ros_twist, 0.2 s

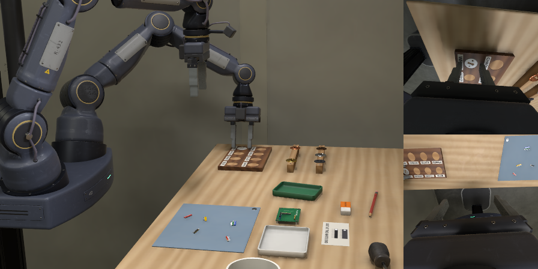R 442 54 262, 0 0 -100, 0 -100 0, 110. L 516 383 26, -2 -27 -96, 100 -7 0, 41. Camera 712 -1409 497, -17 96 -23, 98 17 -3

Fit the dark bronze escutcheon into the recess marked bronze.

right_twist: {linear: {x: 0.000, y: 0.000, z: 0.000}, angular: {x: 0.00, y: 0.00, z: 0.00}}
right_gripper: {position: 0.110}
left_twist: {linear: {x: 0.020, y: 0.004, z: 0.062}, angular: {x: 0.29, y: -0.10, z: -0.17}}
left_gripper: {position: 0.041}
